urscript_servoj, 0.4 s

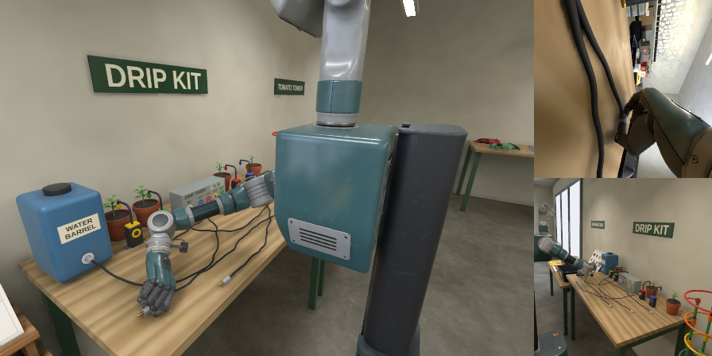R joints 56 12 -80 73 114 -69 -144, 419 190 2, 8 71 -70, -99 11 0, 2, tips 17 34 106, 19 60 107, 6 44 69, -10 40 61, -21 39 55. Torso joints 741. Base. Camera -75 457 513, 48 -82 -31, -86 -51 2
servoj([0.9695, 0.2070, -1.4036, 1.2815, 1.9832, -1.1967, -2.5158])
rq_move(248)
set_thumb([0.017, 0.034, 0.106])
set_index([0.019, 0.060, 0.107])
set_middle([0.006, 0.044, 0.069])
set_ring([-0.010, 0.040, 0.061])
set_little([-0.021, 0.039, 0.055])
set_torso([0.741])
set_base([0.000, 0.000, 0.0000])

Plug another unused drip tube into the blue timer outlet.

servoj([0.9728, 0.2379, -1.3947, 1.3382, 1.9699, -1.1638, -2.4695])
rq_move(255)
set_thumb([0.020, 0.053, 0.095])
set_index([0.022, 0.040, 0.095])
set_middle([0.006, 0.044, 0.064])
set_ring([-0.009, 0.041, 0.057])
set_little([-0.021, 0.040, 0.052])
